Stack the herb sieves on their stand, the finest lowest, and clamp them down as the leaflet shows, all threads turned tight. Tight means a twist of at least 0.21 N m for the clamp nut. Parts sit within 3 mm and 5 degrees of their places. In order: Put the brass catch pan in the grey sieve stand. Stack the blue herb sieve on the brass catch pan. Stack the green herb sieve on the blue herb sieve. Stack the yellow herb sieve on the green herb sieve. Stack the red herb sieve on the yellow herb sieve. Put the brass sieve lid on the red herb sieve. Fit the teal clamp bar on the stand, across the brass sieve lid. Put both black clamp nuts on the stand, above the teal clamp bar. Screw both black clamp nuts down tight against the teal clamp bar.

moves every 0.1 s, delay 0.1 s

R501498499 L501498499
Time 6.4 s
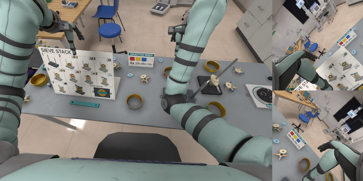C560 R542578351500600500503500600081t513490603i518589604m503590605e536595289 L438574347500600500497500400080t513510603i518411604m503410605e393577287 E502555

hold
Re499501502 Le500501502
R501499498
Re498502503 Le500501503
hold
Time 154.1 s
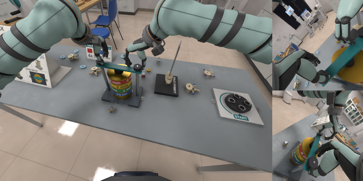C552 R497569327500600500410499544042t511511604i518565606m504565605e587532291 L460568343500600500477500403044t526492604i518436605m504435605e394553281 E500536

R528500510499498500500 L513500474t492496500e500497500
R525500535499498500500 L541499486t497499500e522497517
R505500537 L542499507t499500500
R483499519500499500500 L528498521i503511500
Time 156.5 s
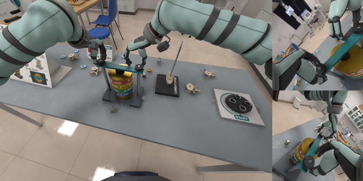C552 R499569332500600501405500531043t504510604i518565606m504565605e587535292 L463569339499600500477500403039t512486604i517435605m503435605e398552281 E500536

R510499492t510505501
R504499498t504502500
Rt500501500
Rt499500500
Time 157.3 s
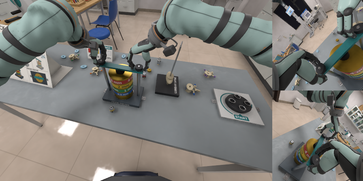C552 R502569330500600500405500531039t513514605i518565606m504565605e589536291 L463569339499600500477500403039t512486604i517435605m503435605e398552282 E500536

hold
hold
hold
Rt499503500i500497500m500497500 Lt500498500i500503500m500503500
R501498497t499505500i500494500m500495500 Lt500495500i500505500m500505500
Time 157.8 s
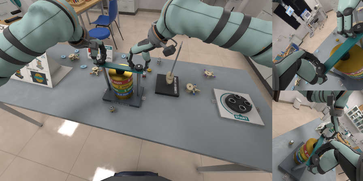C552 R502569330500600500405500531039t513514605i518565606m504565605e589536291 L463569340499600500477500403039t512486604i517435605m503435605e398552282 E500536

Rt500506500m500495500 L501498498i500505500m500505500
Rt500505500i500494500m500495500 Lt500496500i500505500m500505500
Rt500505500i500494500m500495500 L500498499t500496500i500501500m500505500
R500498499t500501500i500498500m500499500 Lm500505500
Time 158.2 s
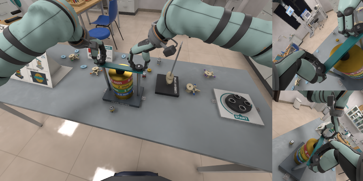C552 R503569330500600500405500531028t513519605i518559606m504560606e590536291 L463569339499600500477500403029t513482604i517440606m503441605e398552282 E500536

Rt501513497i500492498m500496499 Lt500501500m500505500
Rt502524492i499485495m500493497 Lt501490498i500509498m500503499
Rt503531487i499480493m500489496 Lt502479494i500516496m500506497
Ri499481493 Lt502478494m500506497
Rt502531487i499479492m500488496 Li499515496m501508497
hold
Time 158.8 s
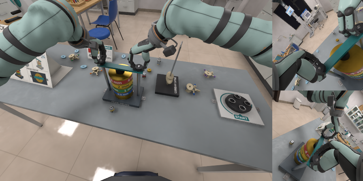C552 R502569330500600500405500531023t513522605i518557605m503558605e590536291 L463569340499600500477500403024t513479604i518441605m504444605e398552282 E500536

hold
Lt501479493
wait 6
R500498500500512500500 L500499499500512500500
R500498500500523500500 L500499499500523500500
R500498500500527500500e499481496 L500498499500527499500t500478493i500517495m500508497
R500498500500528500500 L501499499500528500500t500476492i500519494m500509497
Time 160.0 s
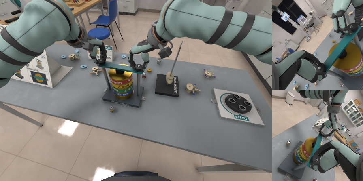C552 R502569330500600500414500551024t512521605i518556605m503558605e590530290 L463569340499600500456500410023t515479604i517441606m503445605e397556281 E500536

R501498500500528500500 L502499498500528500500t500473490i500522493e506515502
R502498500501528500500 L503498498500528500500t499472489i499523492m501507497
R502498500501528500500t507532487i499482493m501488495 L504498497500528500500t497473489
R502498500500528500500 L504498497500528500500t495473489
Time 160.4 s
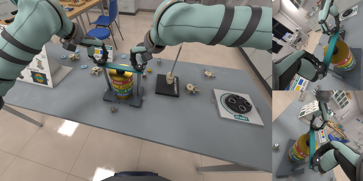C552 R502569330500600500442500581023t507521604i519554605m503559606e587522289 L463569340500600500424500436021t518477604i516440606m503447605e399560282 E500536

R502498500500528500500t511532487 L504498497500529500500
R503498500501527500500 L504498496500527500500
R503497500501517500500t514531487m500486495 L503498496500517500500t492474489i503524491
Rt516532487 L504498495t498474489i503523493m501507497
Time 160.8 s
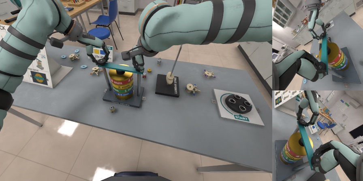C552 R502569330500600500473500596022t505522604i520553605m504559605e581517288 L463569340500600501406500466020t518477604i514440605m503447604e403561284 E500536

hold
hold
R502498497500500500500t517533486m499487495 L502497497500500500500
hold
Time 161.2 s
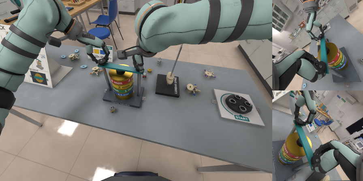C552 R502569329500600500478500597022t505521604i521553605m505559605e581516288 L463569341500600501405500470019t515476604i515440606m503448604e403561284 E500536

Rt518533486
hold
Rt507528487i496483493m500485494
Rt493512494i497486494m501488496
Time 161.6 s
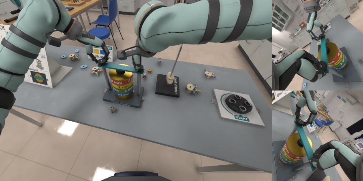C552 R502569330500600500477500597000t525544597i519550604m503557605e581516288 L463569341501600501405501470018t516475603i515440606m503449604e403561284 E500536

Rt492505499i498484494m501488497
Rt493504499
Rt495502500i500485494m501489496 Lt499483494i501516496m500503499
Rt493491504i501494497m500496498 Lt500496499i500504499m500501500
Rt491474508i501509500m500506499 Lt500501500i500499500m500499500
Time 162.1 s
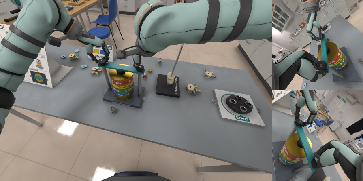C552 R502569330500600500477500597000t523547596i517551604m503556605e581515287 L463569340501600501405501470018t516475603i515439606m503449604e404560283 E500536

Rt490465508i501516501m500511500 Lt500501500i500499500m500499500
Rt488462508i500517501m500510500 Lt500501500i500499500m500498500
Rt487460505i500510500 Lt500502500i500499500m500498500
Rt491478500i500503500m500502500 Lt499507500i501495500m501491500
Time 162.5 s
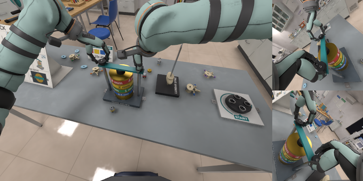C552 R502569330500600500478500598044t513511604i518568605m503568605e580516288 L463569341500600501405501470026t516480604i515437606m503446604e403561285 E500536

Rt498497500 Lt498511500i502493499m501485500
Rt501506501 Lt498511500i502496499
Lt498506500i502500499m500494500
Lt499501500i501501500
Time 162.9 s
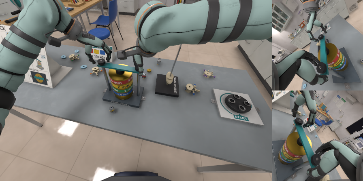C552 R502569330500600500478500598047t512509605i518568605m503568605e580516289 L463569341500600501405501470046t514490604i517432605m504432605e403561285 E500536

Rt501502500
R501498499 Lm500501501
hold
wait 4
Rt500504500i500496500m500496500 L501494497
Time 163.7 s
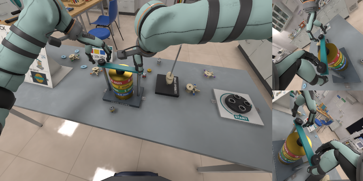C552 R502569330500600500478500598045t513511605i518568605m503568605e580516289 L463569341500600501405500470044t513490604i518432605m503433605e403561285 E500536

Rt500505500i500495500m500495500 L501488496
Ri500495500m500495500 L496479495499499500500
Rt500504500i500495500m500495500 L488472495499497500500
Rt500504500i500495500m500495500 L477469495500495500500
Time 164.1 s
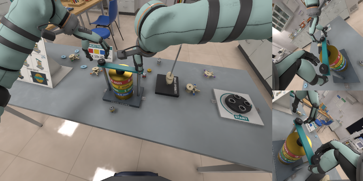C552 R502569330500600500478500598036t513515605i518563605m503563605e580516288 L461563339500600500405500469044t513490604i518432605m503433605e402557285 E500536

Rt500504500i500495500m500495500 L468468494500494500500
Rt500505500i501500500m501500500 L464467492500495500500
Rt500505500i500501500m500501500 L465467492500495500500
Rt500505500 L469470493500495501500
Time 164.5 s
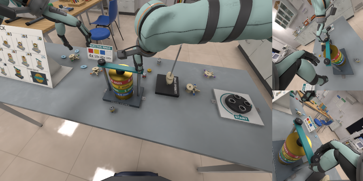C552 R502569330500600500478500598029t513520605i518560606m504561606e580516288 L447549337501600500408501461044t513490604i518432605m503433605e395548280 E500536

Rt500501500i500499500m500499500 L474475494499496501500
Rt501510497i500491498m500494498 L482482495499497500500
Rt502521492i499483495m500490496 L489488497500498500500
Rt503529488i499479493m501487496 L495494498
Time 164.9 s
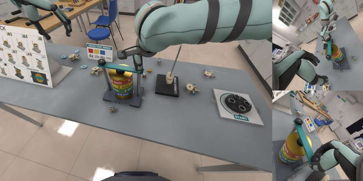C552 R502569330500600500478500598024t513523604i518559605m503561605e580516289 L436540335500600499410500456044t513490604i518432605m503433605e390540275 E500536

L500497498
hold
Rt501522492i499486496m500491497
Rt501520493i498488496
hold
Rt502521492i498487496
Rt502520493m501492497
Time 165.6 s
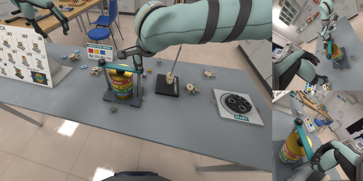C552 R502569330500600500478500597024t513523604i518558605m503560605e580516289 L436539335500600499410500456044t513490604i518432605m503433605e390540275 E500536

Rt502521492m501491497 L502498499
Rt502524491i499484495m501490497 L503498499
Rt501520493i500487496m501492497
Rt501523491i500485495m500491497
Rt502526490i499483495m500490497
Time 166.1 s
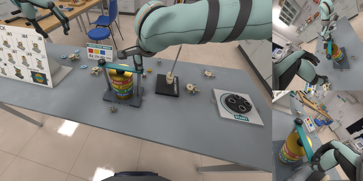C552 R502569330500600500478500597024t513523604i518558605m504560605e580516289 L436539335500600499410500456044t513490604i518432605m503433605e391540275 E500536

Rt502527489m500489497
R502498500501506500500t503528488i498482494m501488496
R503498500500516500500
R503498500500522500500
R502498500500524499500
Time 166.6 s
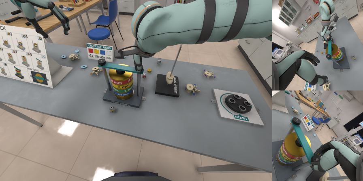C552 R502569330500600500493500600023t511523604i518557605m504561605e575512288 L436539335500600499410500456044t513490604i518432605m503433605e391540275 E500536

R503498500500524499500
R504498500500523500500
R505498500501524500500t511529488i498485495
R505498499501524500500
